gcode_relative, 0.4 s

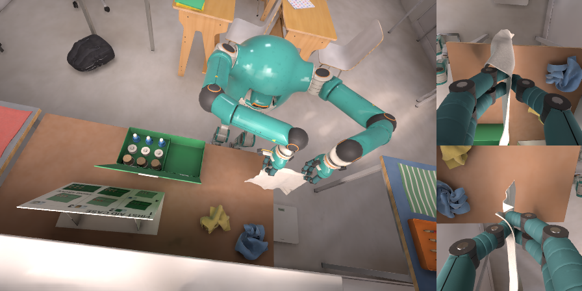R 535 16 305, 5 4 -100, -100 -1 -5, 0, tips 0 -4 146, 12 4 147, -12 5 147. L 536 189 301, 5 0 -100, 100 0 5, 0, tips 0 6 147, 12 -5 148, -12 -7 149. Base. Camera 840 -290 1028, -45 12 -89, -11 98 18

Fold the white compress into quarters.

T2 G91 G1 X0.4 Y10.0 Z0.4
